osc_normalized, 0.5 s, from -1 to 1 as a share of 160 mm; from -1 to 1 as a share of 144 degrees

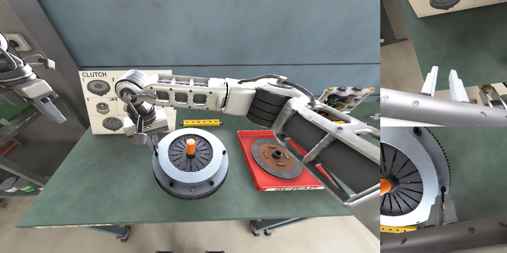R 377 122 148, 0 0 -100, -38 93 0, 5. L 420 418 233, -1 0 -100, -34 -94 1, 24. Base. Head 0 45. Camera 121 0 493, 71 0 -71, 0 -100 0

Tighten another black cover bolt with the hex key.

[-0.004, 0.000, -0.010, 0.000, 0.000, -0.006, 1.00, 0.000, 0.000, 0.000, 0.000, 0.000, 0.000, 0.57, 0.000, 0.000, 0.000, 0.000, 0.000]
